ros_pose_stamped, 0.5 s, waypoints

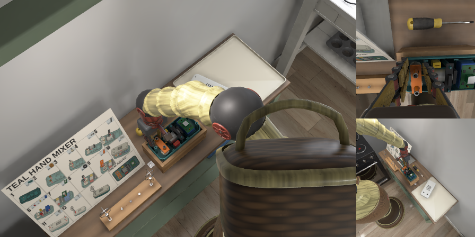R 480 253 131, 0 0 -100, 37 -93 0, 30. Base. Camera -38 339 1439, 39 -13 -91, -33 -94 -1
pose: {position: {x: 0.4796, y: 0.2528, z: 0.1308}, orientation: {x: 0.982, y: 0.191, z: 0.002, w: 0.001}}
gripper: {position: 0.0301}
base: {forward: 0.0000, left: 0.0000, turn_left: 0.000}

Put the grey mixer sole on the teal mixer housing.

pose: {position: {x: 0.4788, y: 0.2532, z: 0.1626}, orientation: {x: 0.982, y: 0.191, z: 0.004, w: 0.000}}
gripper: {position: 0.0275}
base: {forward: -0.0001, left: -0.0001, turn_left: 0.000}
